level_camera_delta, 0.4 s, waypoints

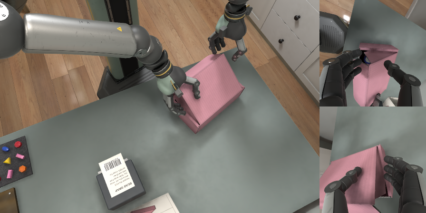R 91 709 345, 53 80 -28, -79 34 -51, 50, tips 0 -34 145, 23 33 146, 0 33 147, -23 33 147. L 229 666 515, 9 99 -11, 67 -14 -73, 50, tips 0 35 145, 23 -33 146, 0 -33 147, -23 -33 146. Base. Camera 835, 0 91 42, 100 0 0

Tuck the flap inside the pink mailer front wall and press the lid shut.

R499501499500500500501t500499501i500500500m500500500r500500500 L438508437501498501499t500500500i500500500m500500500r500500500 B500500500
